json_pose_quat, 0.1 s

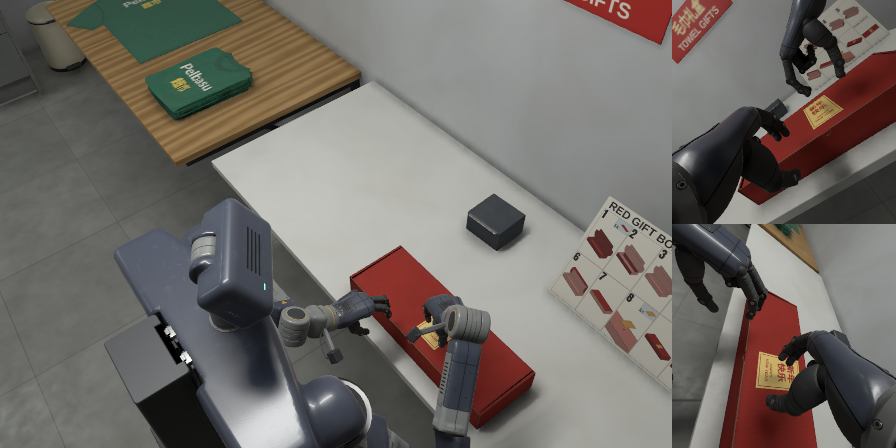R 458 -54 149, 3 4 -100, 38 92 5, 52, tips 16 12 125, 24 79 125, 6 79 125, -10 40 66, -21 39 59. L 370 63 122, 47 -4 -88, -88 6 -47, 51, tips 15 -14 124, 23 -79 125, 6 -81 125, -10 -40 66, -22 -39 60. Base. Camera -102 -600 1382, 34 58 -74, 81 -58 -7
{"right": {"position": [0.458, -0.054, 0.149], "rotation": [0.012, 0.195, 0.981, 0.023], "gripper": 0.052, "thumb": [0.016, 0.012, 0.125], "index": [0.024, 0.079, 0.125], "middle": [0.006, 0.079, 0.125], "ring": [-0.010, 0.040, 0.066], "little": [-0.021, 0.039, 0.059]}, "left": {"position": [0.370, 0.063, 0.122], "rotation": [0.163, -0.661, 0.711, -0.178], "gripper": 0.051, "thumb": [0.015, -0.014, 0.124], "index": [0.023, -0.079, 0.125], "middle": [0.006, -0.081, 0.125], "ring": [-0.010, -0.040, 0.066], "little": [-0.022, -0.039, 0.060]}, "base": [0.000, 0.000, 0.000]}

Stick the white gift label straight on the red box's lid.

{"right": {"position": [0.455, -0.082, 0.165], "rotation": [0.026, 0.300, 0.953, 0.034], "gripper": 0.051, "thumb": [0.015, 0.013, 0.125], "little": [-0.022, 0.039, 0.060]}, "left": {"position": [0.379, 0.083, 0.147], "rotation": [0.149, -0.671, 0.709, -0.161], "index": [0.023, -0.080, 0.125], "little": [-0.021, -0.039, 0.059]}}
